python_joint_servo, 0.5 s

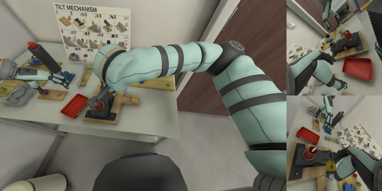R joints 103 32 -66 117 91 -103 105, 440 86 129, 0 -1 -100, 84 55 -1, 31, tips 13 16 104, 20 59 105, 5 60 105. L joints 82 103 -70 111 146 -62 -34, 481 317 110, 0 0 -100, -39 92 0, 65, tips 13 -1 105, 20 -78 106, 5 -78 105. Torso joints 136. Base. Head -6 42. Camera 216 -7 441, 53 -8 -85, -10 -99 3
right.servo_j([1.794, 0.555, -1.146, 2.040, 1.586, -1.803, 1.835])
right.gripper.move(0.031)
right.move_thumb(0.013, 0.016, 0.104)
right.move_index(0.020, 0.059, 0.105)
right.move_middle(0.005, 0.060, 0.105)
left.servo_j([1.439, 1.794, -1.226, 1.941, 2.553, -1.073, -0.590])
left.gripper.move(0.065)
left.move_thumb(0.013, -0.001, 0.105)
left.move_index(0.020, -0.078, 0.106)
left.move_middle(0.005, -0.078, 0.105)
torso.move(0.136)
base.move(0.000, 0.000, 0.000)
head.move(-0.106, 0.733)

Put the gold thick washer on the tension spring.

right.servo_j([1.884, 0.339, -1.190, 1.893, 1.574, -1.827, 1.936])
right.gripper.move(0.016)
right.move_thumb(0.013, 0.027, 0.102)
right.move_index(0.020, 0.054, 0.104)
right.move_middle(0.005, 0.054, 0.103)
left.servo_j([1.441, 1.793, -1.225, 1.942, 2.551, -1.074, -0.586])
left.move_thumb(0.013, -0.001, 0.104)
head.move(-0.105, 0.733)
